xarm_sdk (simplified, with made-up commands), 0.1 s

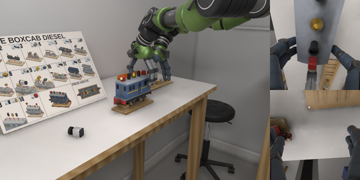R 552 -161 68, 0 0 -100, -2 -100 0, 126, tips 0 -75 146, 12 74 147, -12 74 147. L 555 -47 93, -4 0 -100, 100 -2 -4, 67, tips 0 41 145, 12 -43 147, -12 -43 147. Base. Camera 26 689 351, 58 -76 -31, -79 -61 2
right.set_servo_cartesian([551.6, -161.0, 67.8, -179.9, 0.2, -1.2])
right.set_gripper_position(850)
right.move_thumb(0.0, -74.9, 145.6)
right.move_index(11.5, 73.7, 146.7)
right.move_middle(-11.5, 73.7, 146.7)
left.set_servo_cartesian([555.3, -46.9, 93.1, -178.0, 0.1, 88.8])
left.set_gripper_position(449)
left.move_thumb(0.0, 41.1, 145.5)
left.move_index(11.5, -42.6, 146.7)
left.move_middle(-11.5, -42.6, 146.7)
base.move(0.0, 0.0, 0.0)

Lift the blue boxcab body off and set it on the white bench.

right.set_servo_cartesian([551.8, -158.5, 60.9, -179.9, 0.0, -1.2])
left.set_servo_cartesian([554.6, -46.3, 87.4, -178.2, 0.2, 88.8])
left.set_gripper_position(472)
left.move_thumb(0.0, 44.7, 145.5)
left.move_index(11.5, -43.4, 146.9)
left.move_middle(-11.5, -43.4, 146.9)
base.move(-0.2, 0.0, 0.0)
